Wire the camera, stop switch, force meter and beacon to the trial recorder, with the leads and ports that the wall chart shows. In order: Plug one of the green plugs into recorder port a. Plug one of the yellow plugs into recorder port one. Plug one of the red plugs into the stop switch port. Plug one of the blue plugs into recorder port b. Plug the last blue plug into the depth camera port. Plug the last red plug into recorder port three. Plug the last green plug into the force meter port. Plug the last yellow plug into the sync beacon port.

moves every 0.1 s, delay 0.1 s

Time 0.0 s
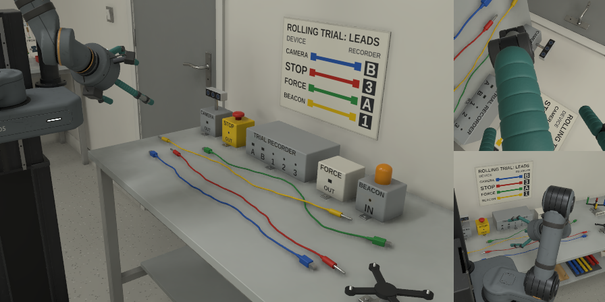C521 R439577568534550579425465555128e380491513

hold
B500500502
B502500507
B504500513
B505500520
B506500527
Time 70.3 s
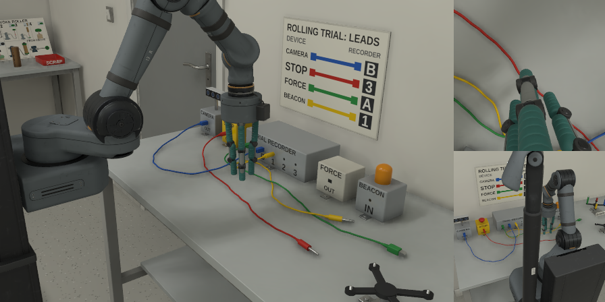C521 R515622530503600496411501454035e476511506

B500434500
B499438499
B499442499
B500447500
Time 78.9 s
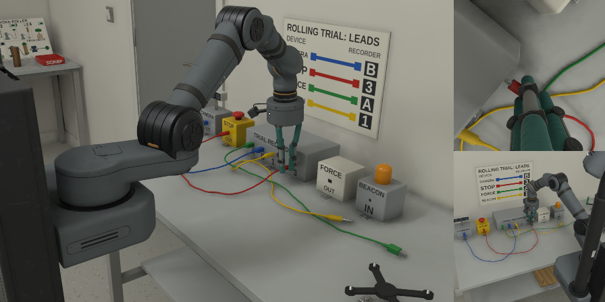C521 R542634571504600503547501412019e508533526

R512500508
R514500509502500497500
R514500510
R513500509
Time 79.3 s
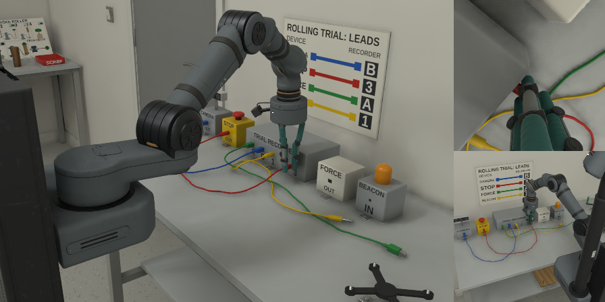C521 R544634573504600503546501411019e510535527

hold
hold
R506500504501499498500
R503500501501499499500
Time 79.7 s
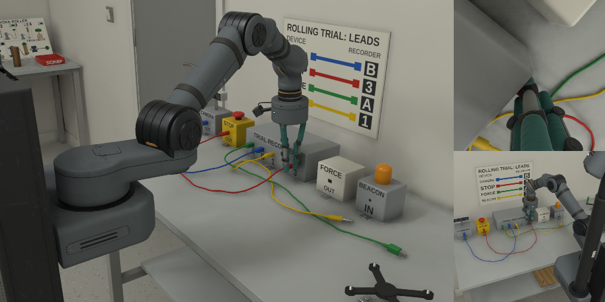C521 R544634573504600503546500411019e510536528

R501500500
R499500499
R499500499500500500500
hold
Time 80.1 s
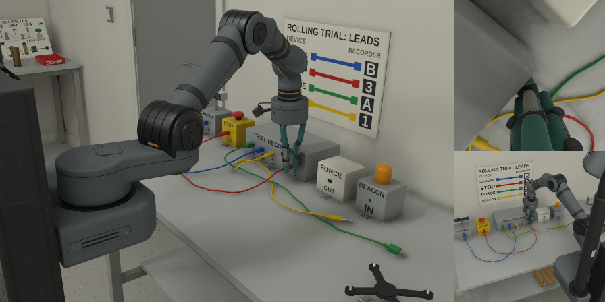C521 R544634573505600503547501412019e509535527

hold
R500500499
R501500500500500500510
hold
hold
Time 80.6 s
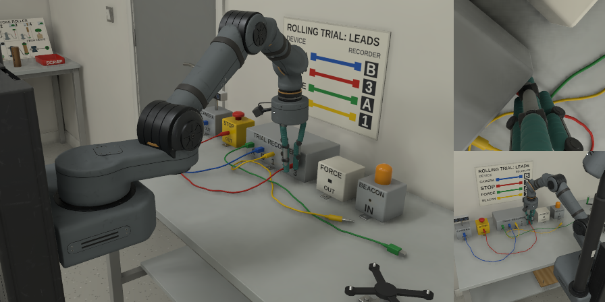C521 R544634573504600503547501412026e510535527

hold
R500499500
R499494499
R497489496
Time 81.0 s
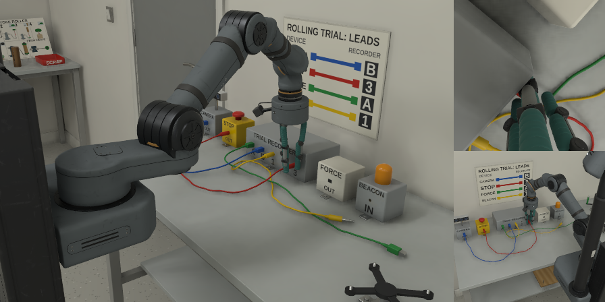C521 R544633573505600503547501412029e509534527

R497483487502504498500
R499480477505508495500
R505482467510513490500
R512486459514517487503
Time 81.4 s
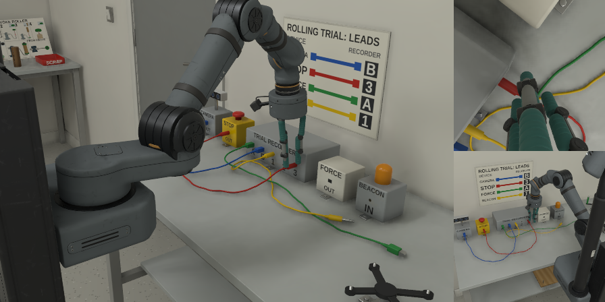C521 R545625564514598511536505407029e504523515

R519490454515518487500
R522494454514518489507
R519498461510515493500
R515499469506512496500
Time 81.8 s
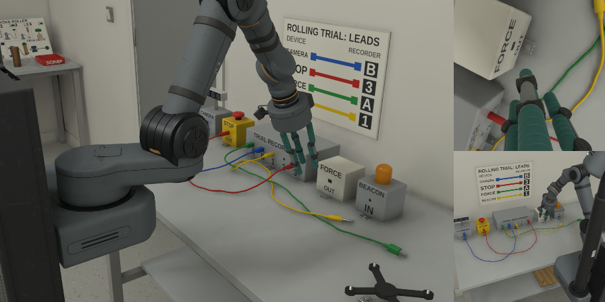C521 R553622546533591523516519403036e501514499

R515500473503511497500
R516500471503512498503
R523501460503516499500
R530502450503519500500
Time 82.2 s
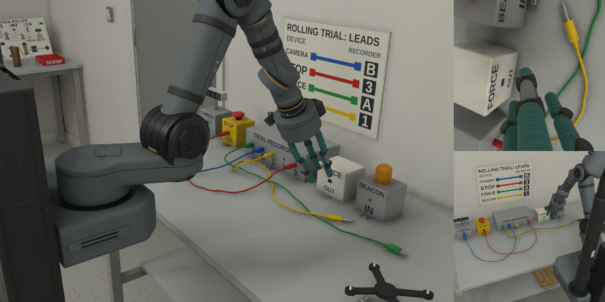C521 R561622531542588522496525403039e502511491

R533503447503520500500
R534503448503520501500
R534503450503520501500
R533503453502520502500
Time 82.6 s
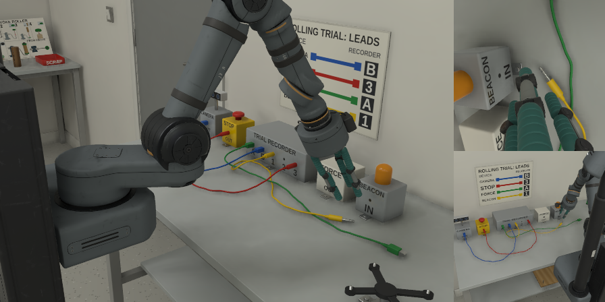C521 R576624508545588513468530410039e509513481

R526502463501516505500
R519502474501512507500
R514502480501510507500
R514503480500511508500
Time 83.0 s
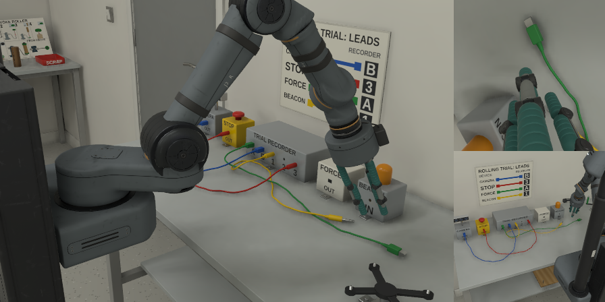C521 R585625495539592506447527420039e516517474

R517506476499515514500
R519508474499518519500
R515508480499517519500
R510507487499515516500
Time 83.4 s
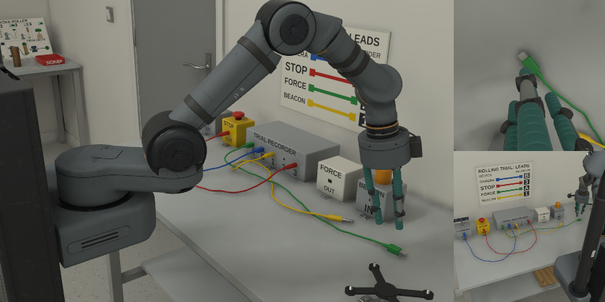C521 R592628485514599498425510435039e530529473

R505505494499511510500
R502504497499507505500
R501502499499503502500
hold
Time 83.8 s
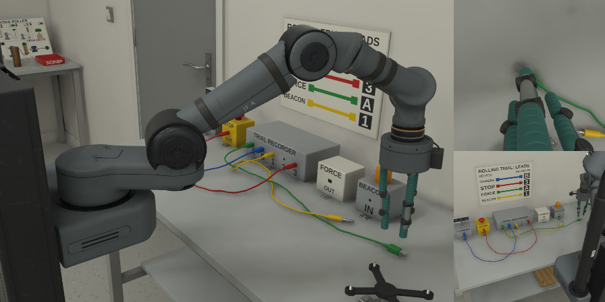C521 R593630483503600496417500444039e537537474

R500500500
hold
R499501501
R496507502
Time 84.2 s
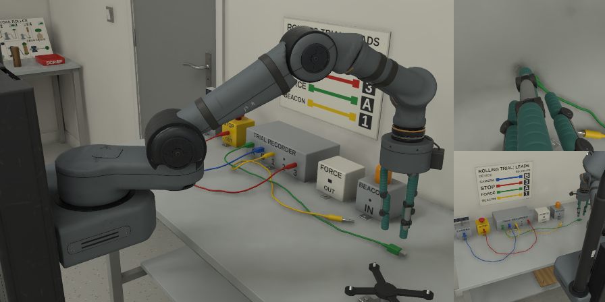C521 R593630483503600496417500444039e537537474

R493514504
R492518504
R493519503
R496518502
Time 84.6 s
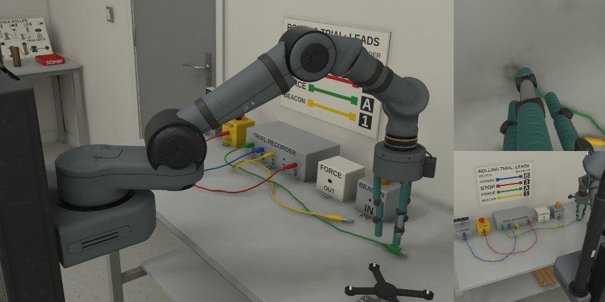C521 R590637485503600496417500444039e537537475

R499516501500500499493
R500512501
R500507500
hold
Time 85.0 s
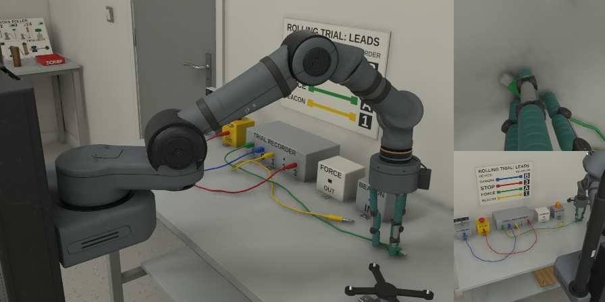C521 R590643485504600496417501444032e538539476

hold
R500500500500500500479
hold
R500501500
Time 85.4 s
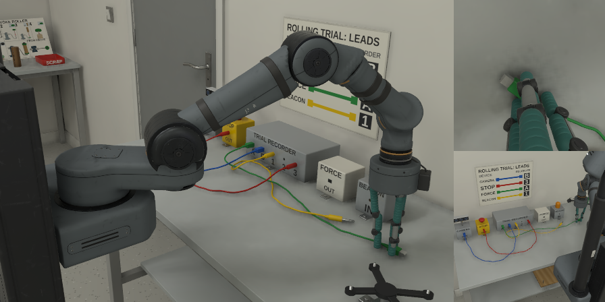C521 R590643485504600496417501444023e538539476

hold
hold
hold
hold
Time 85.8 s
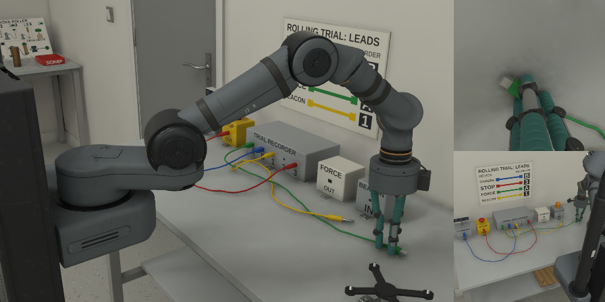C521 R590643485504600496417501444022e538539476

hold
R499495500
R498488500500499500500
R493479503501496497500
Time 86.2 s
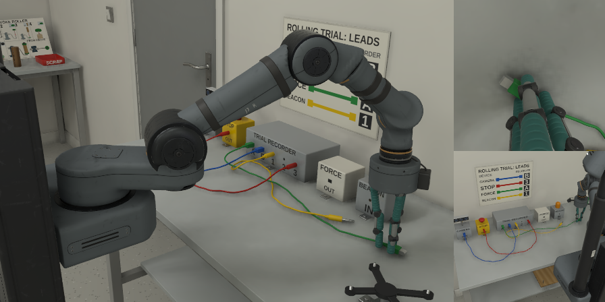C521 R590640485504600496418501443021e537538475

R488473507501492493500
R483474514501486486500
R479479521501480482500
R474484528501477481500
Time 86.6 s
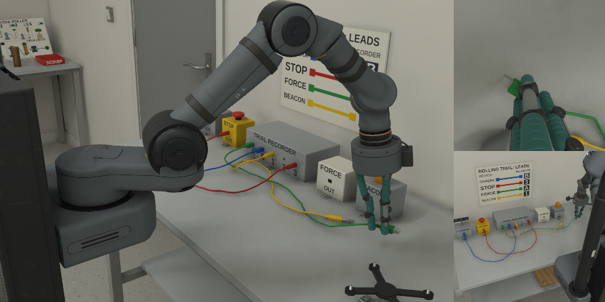C521 R583630491524597500433517428021e522521475

R471488533500476484500
R468492539499474491500e472483510
R466496542497473496500e479490513
R467499542495473498500e483494517
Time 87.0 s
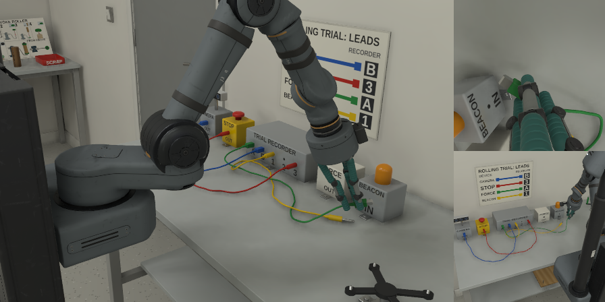C521 R570625507539591512469525408021e508512480

R469501542494474499500e487497518
R473504540494475501500e493501516
R476505536493476503500e497504514
R481507531492478506500e503508512
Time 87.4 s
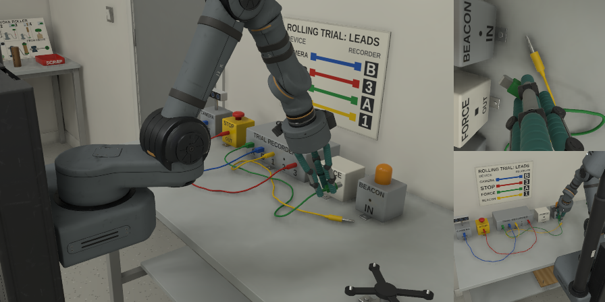C521 R558626524533593516505515401021e504512487

R485507526491480510500
R488508523491481513500
R492508520491482513500
R496507516492484512500
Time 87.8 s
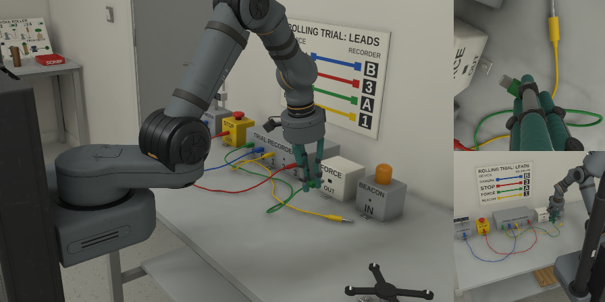C521 R552629533516598510529506404021e508517493

R500507511494490509500
R503506506497496505500
R503504502499499502500
hold
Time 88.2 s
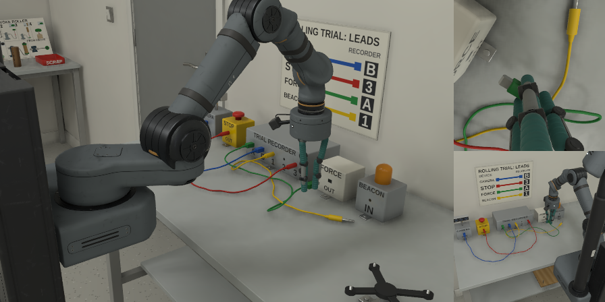C521 R552631538503600504540503408021e515524501

R500500500500500499500
hold
hold
R506502504
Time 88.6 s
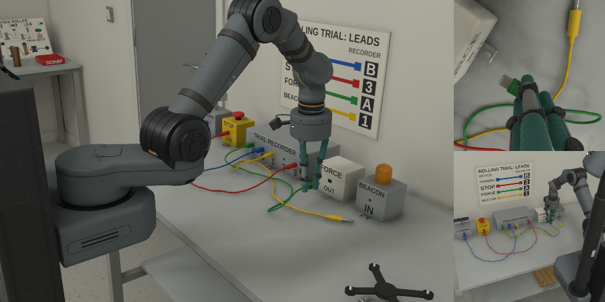C521 R553632538503600504540502409021e515524501

R512504509
R515504511500501500500
R515502511500501499500
R512501508
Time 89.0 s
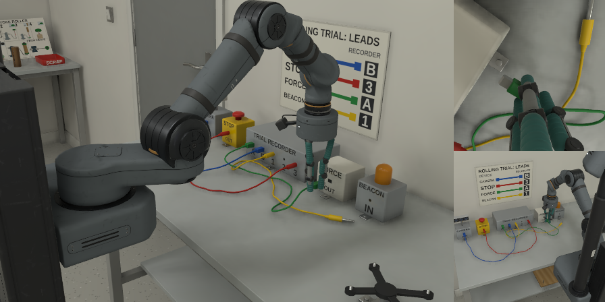C521 R558633542503600504540502408021e518529505

R508500506
R506500504
R506500504
R505500504
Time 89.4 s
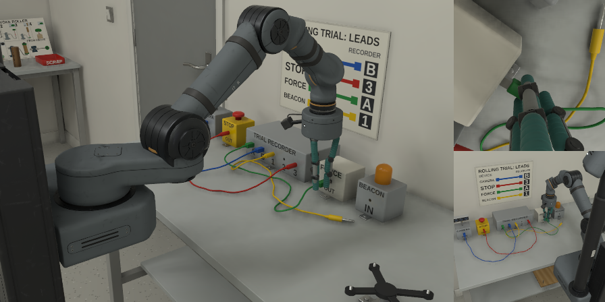C521 R561633544504600504539502408021e520531507

R504500503
hold
hold
R505500504501500499500
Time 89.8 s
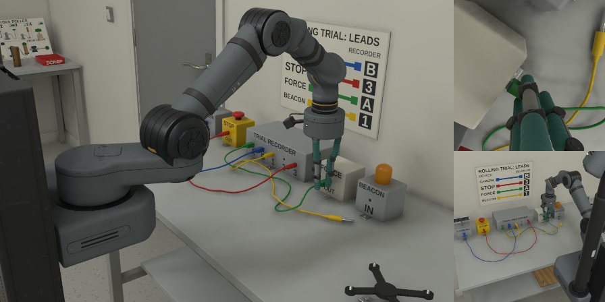C521 R562633544503600503540502408021e520532507

R508500506501500498500
R509500506501500498500
R510500507
R511500508502500498500
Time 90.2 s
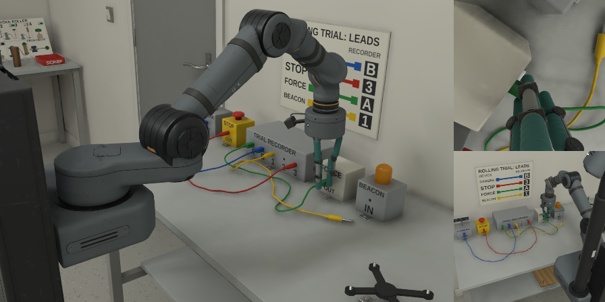C521 R563633545504600503539502408021e521533508

R511500507502500497500
R509500506
R508500505
R506500503501499498500
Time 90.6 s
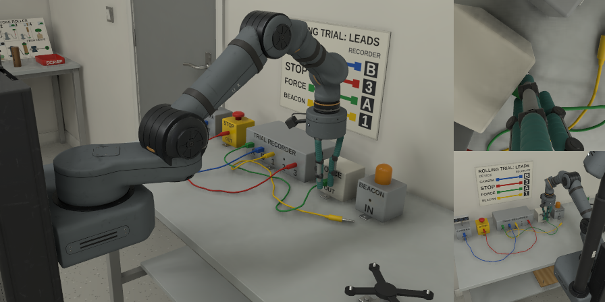C521 R564633546504600504539502408021e521533508

R502499501501499499500
R500499500500500500500
R498499498
hold
